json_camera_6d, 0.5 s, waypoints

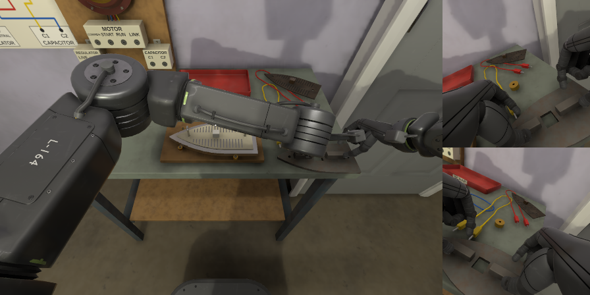R 304 0 510, -34 57 74, 1 -79 61, 15, tips 13 20 104, 13 59 105, 5 36 63, -9 33 55, -18 33 50. L 208 -1 510, 35 58 74, -1 79 -61, 15, tips 13 -20 105, 13 -59 106, 5 -36 62, -9 -33 55, -18 -33 50. Base. Head 0 52. Camera 452, 0 -61 -79
{"right": {"position": [0.304, 0.000, 0.510], "rotation": [-0.940, -0.214, -0.266, 0.006, -0.790, 0.613], "gripper": 0.015, "thumb": [0.013, 0.020, 0.104], "index": [0.013, 0.059, 0.105], "middle": [0.005, 0.036, 0.063], "ring": [-0.009, 0.033, 0.055], "little": [-0.018, 0.033, 0.050]}, "left": {"position": [0.208, -0.001, 0.510], "rotation": [0.938, -0.203, -0.280, -0.012, 0.790, -0.613], "gripper": 0.015, "thumb": [0.013, -0.020, 0.105], "index": [0.013, -0.059, 0.106], "middle": [0.005, -0.036, 0.062], "ring": [-0.009, -0.033, 0.055], "little": [-0.018, -0.033, 0.050]}, "base": [0.000, 0.000, 0.000], "head": [-0.001, 0.909]}

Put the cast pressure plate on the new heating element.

{"right": {"position": [0.304, 0.017, 0.532], "rotation": [-0.940, -0.214, -0.266, 0.006, -0.790, 0.613], "gripper": 0.015, "thumb": [0.013, 0.020, 0.104], "index": [0.013, 0.059, 0.105], "middle": [0.005, 0.036, 0.063], "ring": [-0.009, 0.033, 0.055], "little": [-0.017, 0.033, 0.050]}, "left": {"position": [0.208, 0.015, 0.532], "rotation": [0.939, -0.206, -0.276, -0.003, 0.795, -0.607], "gripper": 0.015, "thumb": [0.013, -0.020, 0.105], "index": [0.013, -0.059, 0.106], "middle": [0.005, -0.036, 0.061], "ring": [-0.009, -0.033, 0.055], "little": [-0.018, -0.033, 0.050]}, "base": [0.000, 0.000, 0.000], "head": [-0.004, 0.907]}
